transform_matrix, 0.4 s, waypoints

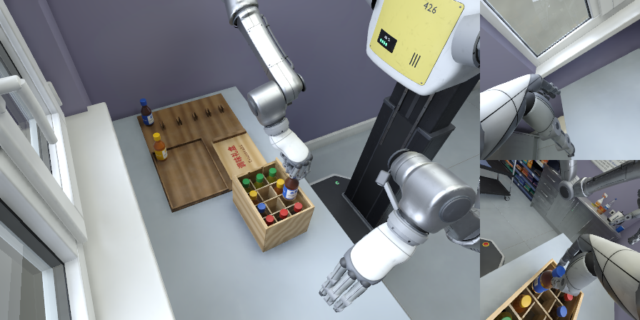R 478 86 233, -1 2 -100, -32 95 2, 9, tips 16 33 134, 17 67 135, 7 49 68, -11 46 60. L 566 411 332, 0 0 -100, -98 -17 0, 104, tips 9 10 133, 25 -112 135, 7 -113 135, -11 -113 131. Base. Camera 867 538 964, -28 -58 -76, -90 43 0
right matrix: -0.947 -0.322 -0.006 0.478 -0.322 0.946 0.018 0.086 0.000 0.018 -1.000 0.233; gripper: 0.009; thumb: 0.016 0.033 0.134; index: 0.017 0.067 0.135; middle: 0.007 0.049 0.068; ring: -0.011 0.046 0.060
left matrix: 0.174 -0.985 0.000 0.566 -0.985 -0.174 -0.003 0.411 0.003 0.001 -1.000 0.332; gripper: 0.104; thumb: 0.009 0.010 0.133; index: 0.025 -0.112 0.135; middle: 0.007 -0.113 0.135; ring: -0.011 -0.113 0.131
base: 0.000 0.000 0.000

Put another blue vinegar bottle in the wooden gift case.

right matrix: -0.946 -0.323 -0.016 0.478 -0.324 0.946 0.018 0.086 0.010 0.023 -1.000 0.172; gripper: 0.000; thumb: 0.018 0.049 0.129; index: 0.020 0.052 0.130; ring: -0.011 0.046 0.061
left matrix: 0.174 -0.985 0.000 0.566 -0.985 -0.174 -0.001 0.411 0.001 0.000 -1.000 0.332
